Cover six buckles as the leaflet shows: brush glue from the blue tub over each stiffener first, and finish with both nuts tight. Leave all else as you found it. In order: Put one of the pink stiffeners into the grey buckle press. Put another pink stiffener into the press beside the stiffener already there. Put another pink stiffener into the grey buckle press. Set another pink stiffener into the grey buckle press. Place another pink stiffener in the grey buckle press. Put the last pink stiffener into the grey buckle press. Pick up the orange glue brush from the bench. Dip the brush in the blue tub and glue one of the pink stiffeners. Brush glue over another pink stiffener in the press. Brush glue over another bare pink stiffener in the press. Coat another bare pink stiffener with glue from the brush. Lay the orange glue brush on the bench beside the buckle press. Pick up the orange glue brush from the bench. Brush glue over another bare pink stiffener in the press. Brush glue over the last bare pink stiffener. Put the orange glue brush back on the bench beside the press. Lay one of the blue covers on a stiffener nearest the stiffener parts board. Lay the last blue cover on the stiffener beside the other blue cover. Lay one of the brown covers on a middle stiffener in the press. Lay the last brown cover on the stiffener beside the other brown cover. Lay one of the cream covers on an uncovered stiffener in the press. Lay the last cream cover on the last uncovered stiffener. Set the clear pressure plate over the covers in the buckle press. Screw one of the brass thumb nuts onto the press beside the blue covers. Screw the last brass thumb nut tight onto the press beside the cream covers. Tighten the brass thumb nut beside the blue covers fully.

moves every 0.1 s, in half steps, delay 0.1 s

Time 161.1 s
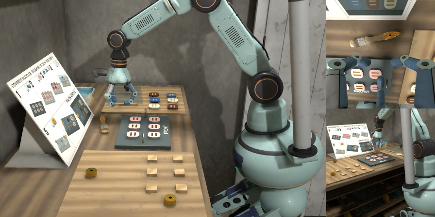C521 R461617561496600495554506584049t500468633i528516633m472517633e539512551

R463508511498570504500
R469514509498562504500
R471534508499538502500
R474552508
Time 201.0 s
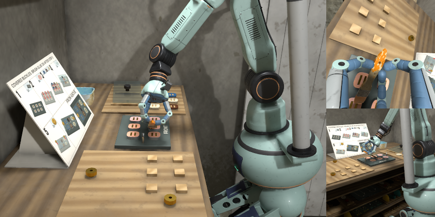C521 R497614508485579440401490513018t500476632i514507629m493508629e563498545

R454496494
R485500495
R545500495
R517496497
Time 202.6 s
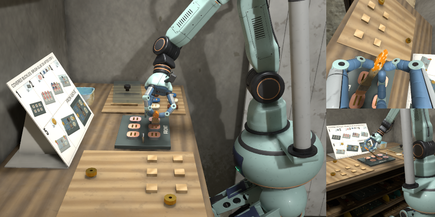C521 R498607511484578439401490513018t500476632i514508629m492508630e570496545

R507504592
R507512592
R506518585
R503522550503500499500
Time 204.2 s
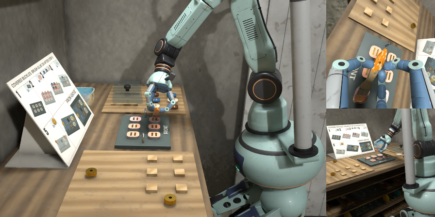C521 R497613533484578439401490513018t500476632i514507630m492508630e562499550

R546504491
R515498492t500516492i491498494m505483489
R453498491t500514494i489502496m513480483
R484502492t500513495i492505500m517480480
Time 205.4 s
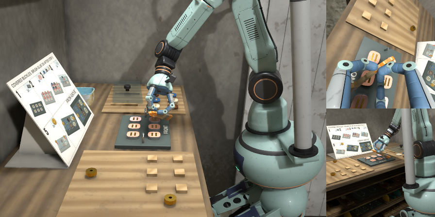C521 R497613528484577439401490514009t500484630i503501623m484509635e563499549

R546502493
R517498493t500508498m521482475
R455498492
R486502493
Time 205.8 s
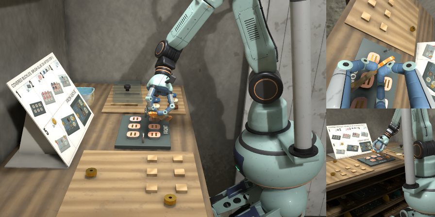C521 R497613526483577439401490514008t500484630i503501623m485509635e563499548

R546500493t500507498m521482473
R517494493
R454496494
R483500494
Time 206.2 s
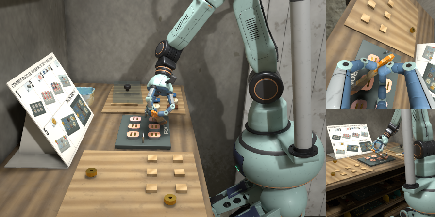C521 R497613524483577439401490514008t500481632i503501623m491511632e564498548

R545500495t500513494m512480480
R517494497t500518487m506487495
R454496498t500517488i496503502m507490498
R470502499t500512492i496505504m508492498
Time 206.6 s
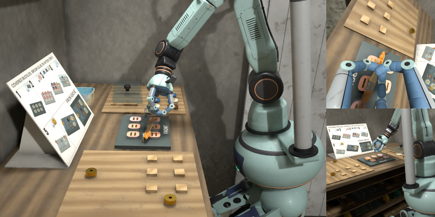C521 R497612524483577439401490514000t500488630i504495619m500504623e564498548

R525500499t500502502i504509513m494499509
R534494499t500503502i504509513m497497506
Rt500505501i503508512
Rt500508498i502506509
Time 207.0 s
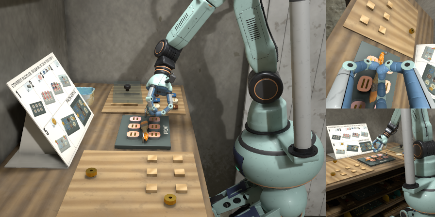C521 R499612523483577439401490514000t500488635i503498624m495505634e565498548

Ri501504508
hold
Rt500505496i500503504m501497498
Rt500493505i511509514m492503506
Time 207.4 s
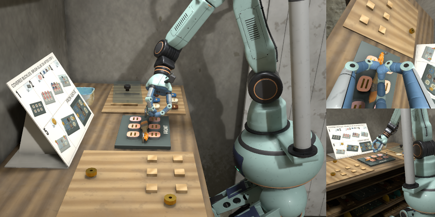C521 R498612523484577439401490514000t500489638i502498626m494506636e565498548

Rt500470512i529520524m475512513
Rt500449513i556534523m451527514
Rt500443505i554532510m449528507
Ri542524498m459524498
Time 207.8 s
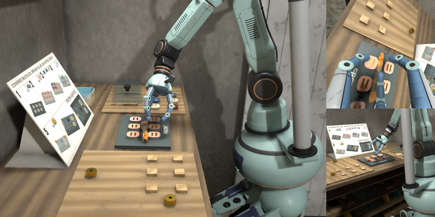C521 R498612523484577439401490514075t500452652i538522652m462522651e565498548

Rt500476495i524514495m476513495
hold
Rt500494498i505503498
Rt500497499
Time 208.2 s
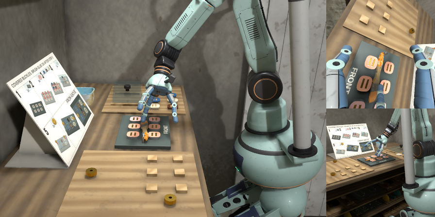C521 R498612523484577439401490514142t500420647i571541647m430540647e565498548

hold
R500500500502502496500t500508500i493496500m507496500
R497502501510512489500t500513500i490494500m510495500
R494502504516520481500t500512500i490494500m510495500
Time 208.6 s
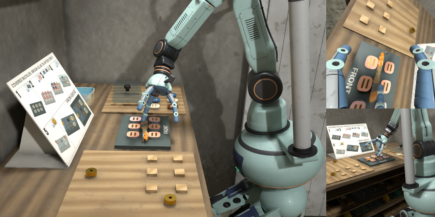C521 R498612523484579440402492515139t500422647i567539647m433538647e565498547

R492500503520524476500t500509499i491495499m509495499
R491500505521526475500t500506500i491495500m509495500
R494502504521526475500t500505500i491495500m509495500
R494502504524526474500t500505500i490494500m510495500
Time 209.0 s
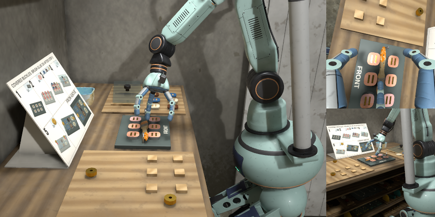C521 R496613525489589455406505533113t500434647i555532647m445532647e567497546

R491502505524526474500t500506500i490494500m509495500
R491502505522526473500t500507500i490494500m509495500
R491502505522526473500t500508500i490494500m510494500
R491502505523526476500t500509500i490494500m510494500
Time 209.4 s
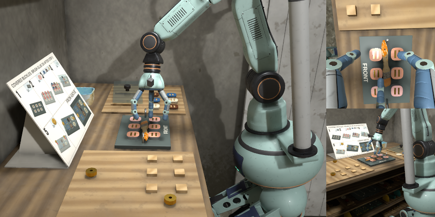C521 R495613526501596473416515552091t500442647i544525647m455526647e564498544

R494502504523528476500t500509500i490494500m510494500
R494502504521528475500t500508500i489494500m510494500
R491504505522526473500t500511500i489494500m511494500
R491504505522526473500t500512500i490494500m511493500
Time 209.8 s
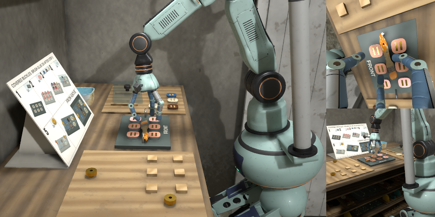C521 R493614528515598488432519570065t500452647i532518647m467519647e557501543

R491504505523526476500t500512500i495497500m505497500
R491502505520524476500t500512500i496498500m505497500
R492502503516520481500t500502500i497498499m504498499
R495504502511514486500t500507498i489494496m512493496
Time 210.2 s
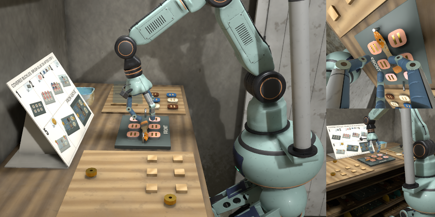C521 R492614529531595499450518585044t500467647i524514647m475514647e547507540

R499506502t500505500i499500500m501500500
R500508500t500509498i492495497m508495497
R500510500t500499501i505503502m495503502
R500510500t500500501m496502501
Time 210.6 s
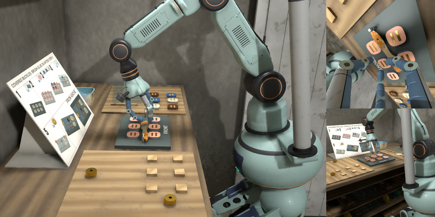C521 R492616529536593501454517587029t500474646i518510645m482510645e543510539

R500508500t500499501
R500508500
R500508500
R500508500
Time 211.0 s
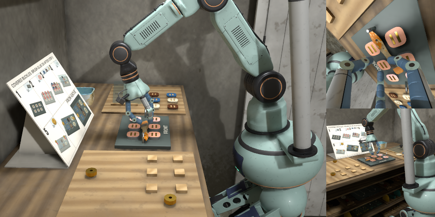C521 R492618529536593501454517587038t500473647i523513647m477513647e542511539

R500508500
R500510500
R500510500
R500508500
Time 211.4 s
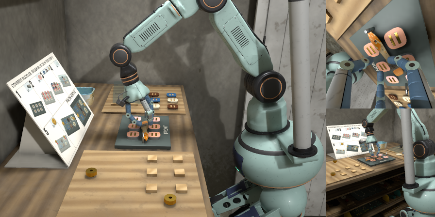C521 R492620529536593501454517587038t500473647i523513647m477513647e541511539

R500508500
R500510500
R500510500
R500508500
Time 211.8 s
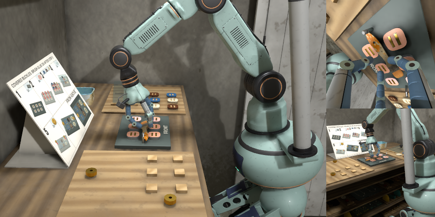C521 R492622529536593501454517587038t500473647i523513647m477513647e540512539

R500508500
R500508500
hold
hold
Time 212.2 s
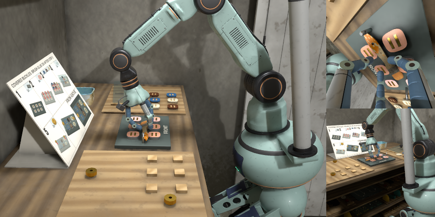C521 R492623529536593501454517587038t500473647i523513647m477513647e539513539

R497504501502500501500
R497508501502498501500
R500512500
R500512500
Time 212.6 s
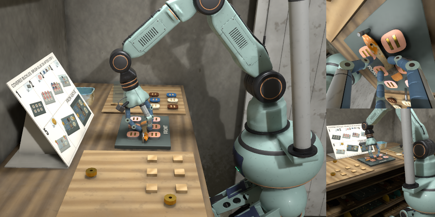C521 R491624529535594502454516587038t500473647i523514647m477513647e539513539

R500510500
R500508500
R500506500
hold
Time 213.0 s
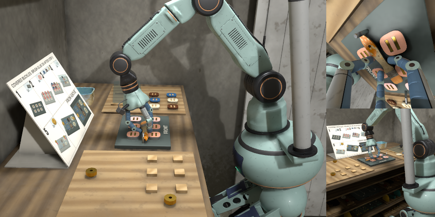C521 R491626529535594502453516587038t500473647i523513647m477513647e538514539

R500502500
hold
hold
hold
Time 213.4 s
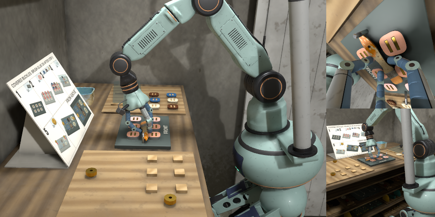C521 R491627529535594502453516587037t500473647i523513646m477513647e537514539

Rt500505500i496498500m504498500
hold
Rt500505500i496498500m504498500
Rt500505500i496497500m505497500
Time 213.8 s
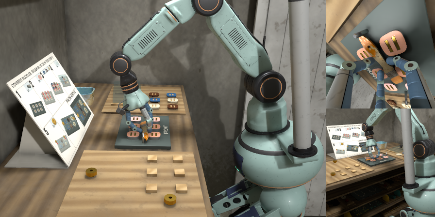C521 R491627529535594502453516587032t500476647i520512647m479512647e537514539

Rt500505500i500499500m505498500
Rt500504498i495497498m504498498
Rt500511495i486492493m512493493
Rt500517491i477487487m519489488
